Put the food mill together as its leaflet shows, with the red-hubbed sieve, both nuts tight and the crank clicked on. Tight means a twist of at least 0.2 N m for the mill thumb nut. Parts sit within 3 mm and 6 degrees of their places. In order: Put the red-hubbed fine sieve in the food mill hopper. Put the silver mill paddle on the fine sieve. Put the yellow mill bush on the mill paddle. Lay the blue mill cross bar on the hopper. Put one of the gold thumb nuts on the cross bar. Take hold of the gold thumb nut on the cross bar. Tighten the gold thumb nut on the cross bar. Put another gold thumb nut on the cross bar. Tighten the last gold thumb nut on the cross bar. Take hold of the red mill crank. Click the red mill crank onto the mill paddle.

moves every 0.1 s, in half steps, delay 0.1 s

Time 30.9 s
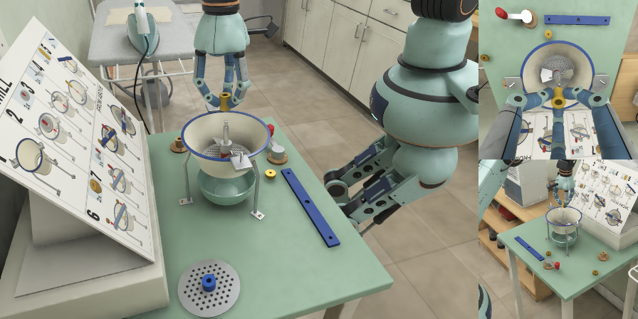C539 R492571383502600493478494403016t500484646i515508645m487508646e560480430

hold
hold
hold
R498502501
R498506501
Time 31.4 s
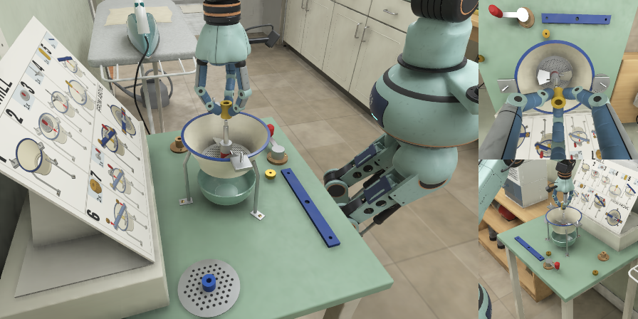C539 R493573382502600492478493403016t500484646i515508645m487508646e560480430

R498508501502500499500
R498508501
R498508501
R498508501
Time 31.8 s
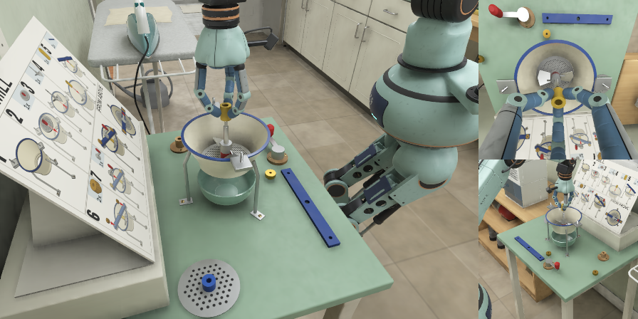C539 R492575382503600493478494403016t500484646i515508645m487508646e559481430

R500510500
R500510500
R500510500
R500510500
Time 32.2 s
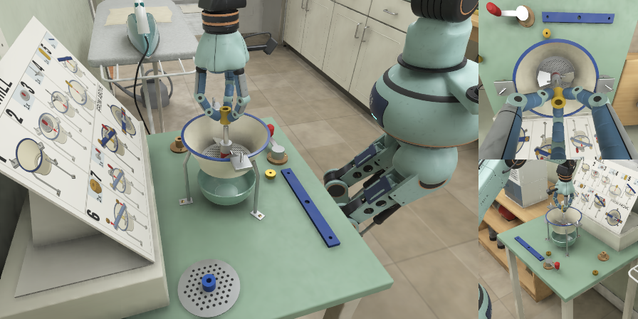C539 R492577383503600493478494403016t500484646i515508645m487508646e558482429

R500510500
R500512500
R500512500
R500510500
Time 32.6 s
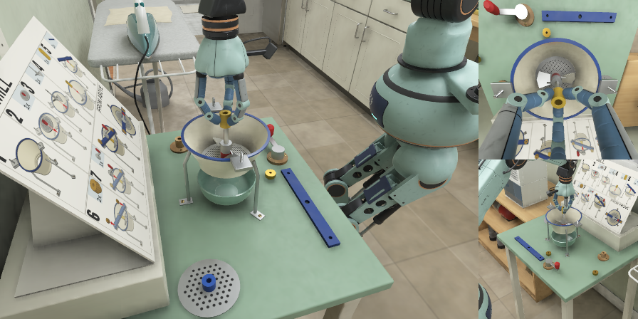C539 R492579383503600493478494403016t500484646i515508645m487507646e558483429

R500510500t500513493i485491492m515492491
R500510500t500511495i488493494m512493493
R500510500
R500510500m513493493
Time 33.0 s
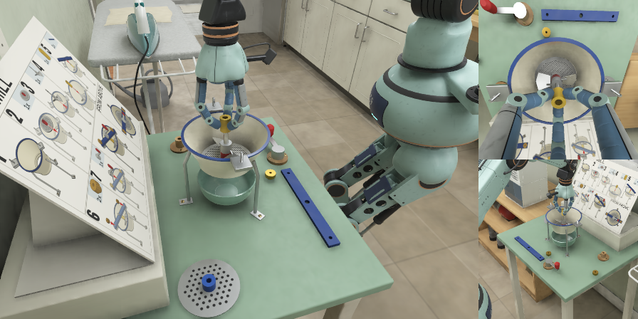C539 R492581383503600493478494403017t500484646i515508646m486508646e557484429

R500512500i488492493
R500512500
R500510500
R500510500
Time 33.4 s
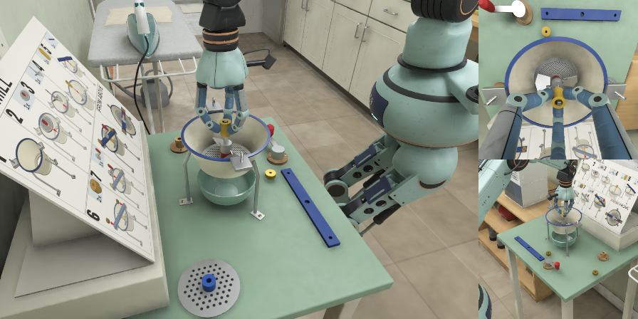C539 R492584383503600493478494403017t500484646i515508646m486508646e557485428

R500510500
R500510500
R500510500
R500510500
